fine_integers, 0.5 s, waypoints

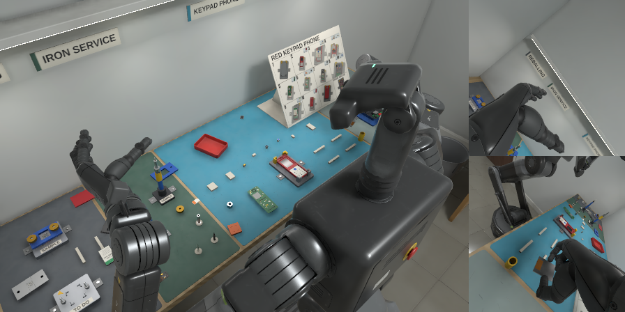R 395 -542 867, 2 -1 -100, -23 97 -2, 19, tips 17 23 107, 17 69 108, 7 45 63, -10 43 56, -22 42 51. L 361 338 1300, 70 -72 7, -72 -70 0, 96, tips 15 12 123, 21 -106 124, 4 -106 125, -13 -107 122, -28 -104 102. Base. Camera -148 469 1743, 54 -45 -71, -63 -78 1
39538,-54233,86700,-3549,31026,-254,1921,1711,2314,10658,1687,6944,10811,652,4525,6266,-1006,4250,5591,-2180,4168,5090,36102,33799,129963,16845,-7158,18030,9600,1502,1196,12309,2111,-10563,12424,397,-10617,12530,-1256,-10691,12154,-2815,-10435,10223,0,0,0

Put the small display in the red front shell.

39802,-44944,91187,-2171,27370,-2801,421,1705,2805,10454,1794,6250,10560,654,4456,6311,-1014,4282,5562,-2104,4096,5142,35977,33845,129987,16840,-7144,18028,9600,1500,1194,12310,2112,-10563,12425,397,-10616,12531,-1257,-10691,12154,-2816,-10435,10223,5,-1,-1
